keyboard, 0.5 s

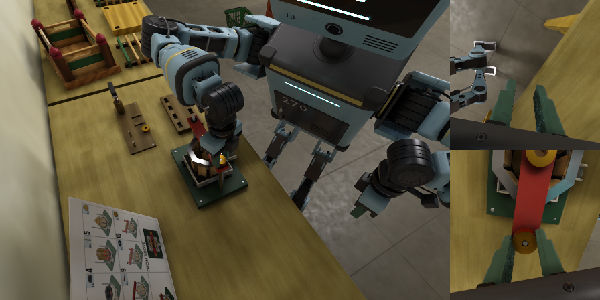R 4 561 404, 0 100 0, 64 0 77, 28. L 362 584 270, 0 100 0, -68 0 -73, 24. Base. Camera 1566, 2 79 61, 100 -3 0

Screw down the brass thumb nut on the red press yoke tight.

R> e56 x28
